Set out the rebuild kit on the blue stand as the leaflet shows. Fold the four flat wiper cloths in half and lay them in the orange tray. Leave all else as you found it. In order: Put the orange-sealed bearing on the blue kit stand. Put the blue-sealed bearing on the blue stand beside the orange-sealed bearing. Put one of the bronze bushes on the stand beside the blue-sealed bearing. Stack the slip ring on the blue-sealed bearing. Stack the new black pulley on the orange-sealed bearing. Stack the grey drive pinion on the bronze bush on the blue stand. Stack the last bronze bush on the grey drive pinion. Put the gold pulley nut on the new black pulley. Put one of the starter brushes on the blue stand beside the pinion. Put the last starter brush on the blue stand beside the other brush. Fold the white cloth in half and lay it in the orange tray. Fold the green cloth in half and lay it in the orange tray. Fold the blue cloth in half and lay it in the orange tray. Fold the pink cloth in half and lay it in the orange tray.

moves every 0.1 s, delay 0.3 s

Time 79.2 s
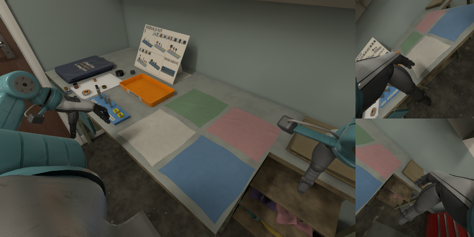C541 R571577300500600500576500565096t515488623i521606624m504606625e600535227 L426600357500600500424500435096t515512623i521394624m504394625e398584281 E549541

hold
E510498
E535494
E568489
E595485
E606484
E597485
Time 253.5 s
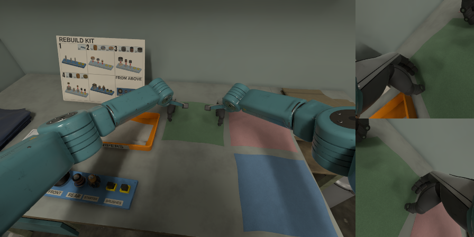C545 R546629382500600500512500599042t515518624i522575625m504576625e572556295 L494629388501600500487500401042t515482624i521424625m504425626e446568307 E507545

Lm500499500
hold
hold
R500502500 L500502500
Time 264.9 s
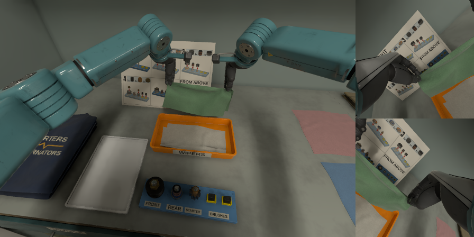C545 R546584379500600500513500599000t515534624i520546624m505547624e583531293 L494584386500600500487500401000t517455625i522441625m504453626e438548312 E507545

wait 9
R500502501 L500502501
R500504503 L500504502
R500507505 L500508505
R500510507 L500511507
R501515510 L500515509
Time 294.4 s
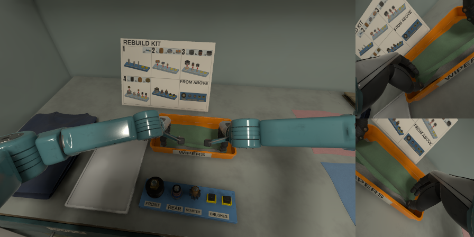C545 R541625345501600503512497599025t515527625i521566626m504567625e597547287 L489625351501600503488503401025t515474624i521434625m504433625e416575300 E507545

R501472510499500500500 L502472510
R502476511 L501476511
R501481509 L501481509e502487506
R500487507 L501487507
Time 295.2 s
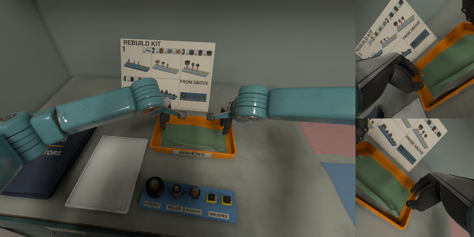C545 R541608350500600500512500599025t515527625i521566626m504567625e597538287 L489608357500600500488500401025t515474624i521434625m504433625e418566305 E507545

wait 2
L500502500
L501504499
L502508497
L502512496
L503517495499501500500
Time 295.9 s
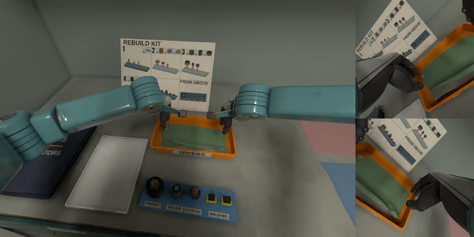C545 R541608350500600500512500599025t515527625i521566626m504567625e597537287 L490608357500600500488500401025t515474624i521434625m504433625e418566305 E507545

L504520494
L504522493
L504521494500500499500
L503520495
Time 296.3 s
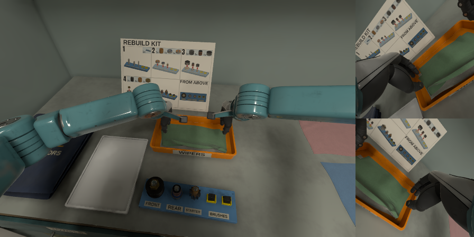C545 R541608350500600500512500599025t515527625i521566626m504567625e597537287 L491613356500600500487500401025t515474624i521434625m504433625e419568304 E507545

L503517497
L502515498
L501511499
L500508499
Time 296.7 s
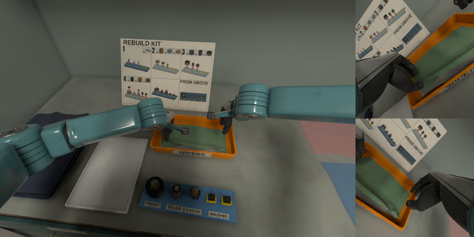C545 R541608350500600500512500599025t515527625i521566626m504567625e597537287 L492621353501600499487499401025t515474624i521434625m504433625e420573302 E507545

L500505500
hold
hold
hold
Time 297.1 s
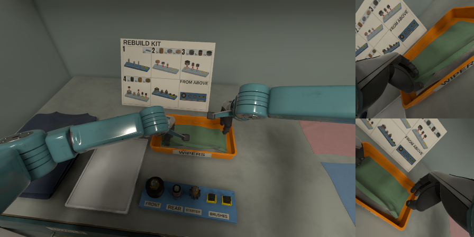C545 R541608350500600500512500599025t515527625i521566626m504567625e597537287 L493627352501600499487499401025t515474624i521434625m504433625e421576301 E507545

Lt500494500i500503501m500505500
hold
Lt500494500i500505500m500505500
Lt500495500i500507500m500506500
Lt500496500i500507500m500505500
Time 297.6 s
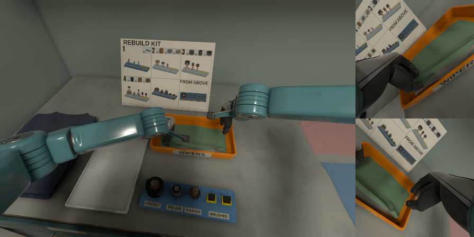C545 R541608350500600500512500599025t515527625i521566626m504567625e597537287 L493627352501600499487499401021t515471624i521435626m504436626e421576301 E507545

Lt500496500i500506500m500506500
Lt500496500i500507500m500506500
Lt500495500i500507500m500506500
Lt500495500i500507499m500506500
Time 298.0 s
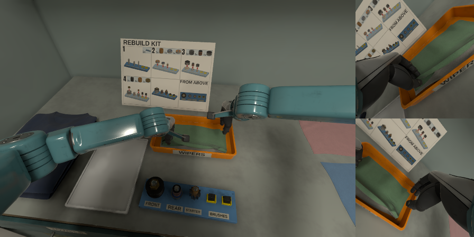C545 R541608350500600500512500599025t515527625i521566626m504567625e597537287 L493627352501600499487499401008t515465624i521442626m504442626e421576301 E507545

Lt500495500i500507498m500506500
Lt500493499m500505499
Lt500494499i500504499m500502499
Lt500491497i499506498m500503498
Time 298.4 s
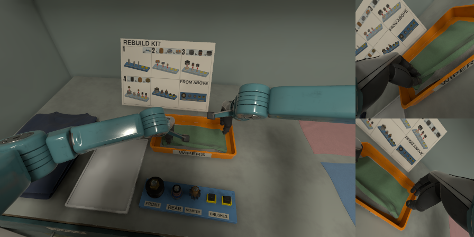C545 R541608350500600500512500599025t515527625i521566626m504567625e597537287 L493627353501600499487499401000t515462625i521448626m504449626e421576301 E507545

Lt501487496i498509497m501504498
Lt501486495i498510496
Lm501504498
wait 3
L500500500501500500500
L500499499
L499499499501500500500
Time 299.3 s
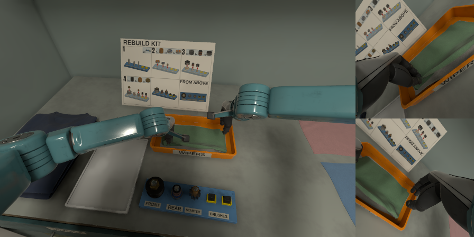C545 R541608350500600500512500599025t515527625i521566626m504567625e597537287 L493627352501600499487499401000t515461625i521449626m504451626e421576301 E507545

L499499499502500500500
L500499499502500500500
L500499499502500500500
L500499499502500500500e498498501
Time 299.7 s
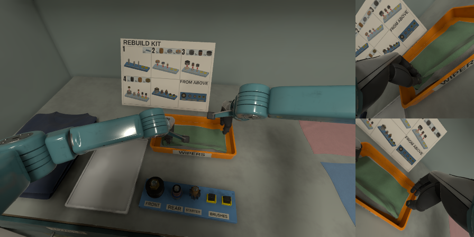C545 R541608350500600500512500599025t515527625i521566626m504567625e597537287 L492627352501600501487501401000t515461625i521449626m504451626e420576301 E507545

L500500499503500500500
L500499499503500500500
L499499499502500500500
L499499499502500500500
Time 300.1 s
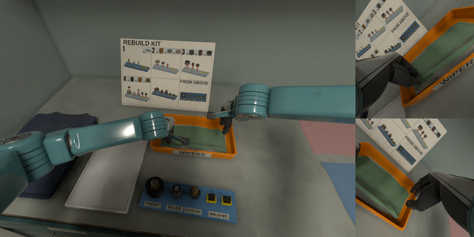C545 R541607350500600500512500599025t515527625i521566626m504567625e597537287 L492626352501600504487504401000t515461625i521449626m504451626e420576300 E507545

L499499499502500499500
L500499499503500499500
L500499499503500500500
L500500499502500500500
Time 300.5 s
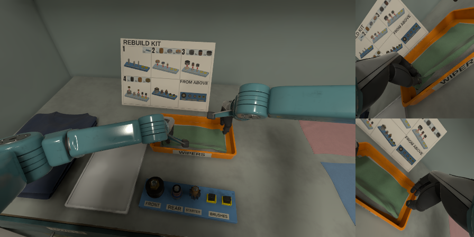C545 R541607350500600500512500599025t515527625i521566626m504567625e598537287 L492626352501600507487507401000t515461625i521449626m504451626e419576300 E507545

L499499499502500500500
L499499499502500500500
L500499499502500500500
L500499499503500500500
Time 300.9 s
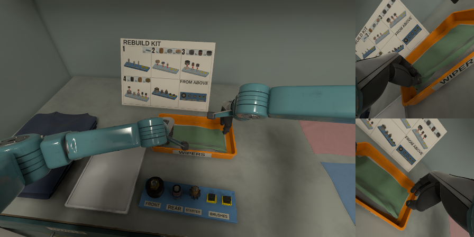C545 R541607350500600500513500599025t515527625i521566626m504567625e597537287 L492625351502599511487512402000t515461625i521449626m504451626e418577299 E507545

L500499499503500500500
L500500498502500500500
L500500499502500500500
L499500499502500499500
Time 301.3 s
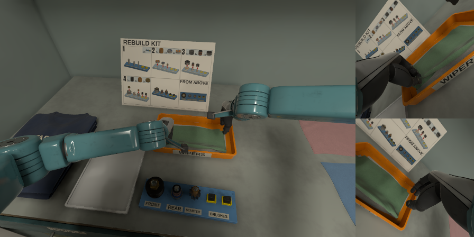C545 R541607350500600500512500599025t515527625i521566626m504567625e597537287 L492625351502599515487515402000t515461625i521449626m504451626e417577299 E507545

L499499499503500499500
hold
L500500499502500500500
L500499499503500500500
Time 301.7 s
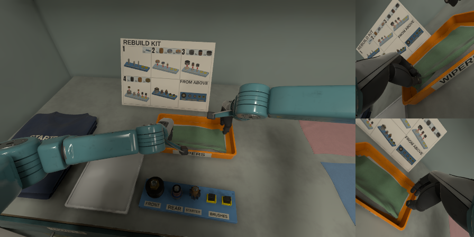C545 R541607350500600500512500599025t515527625i521566626m504567625e597537287 L492625351502598518487518402000t515461625i521449626m504451626e416578298 E507545

L500499498
L499499499502499500500
L499500499503499500500
L500500499503500500500
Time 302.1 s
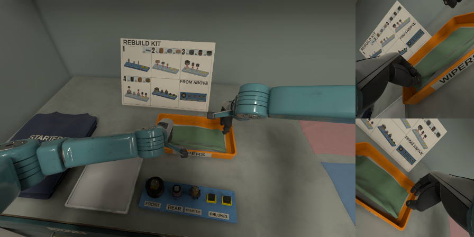C545 R541607350500600500512500599025t515527625i521566626m504567625e597537287 L492624350503598522487522403000t515461625i521449626m504451626e416578297 E507545

L500500499502501499500
L500499499502500499500
L500499499502500500500
L500500498502500500500
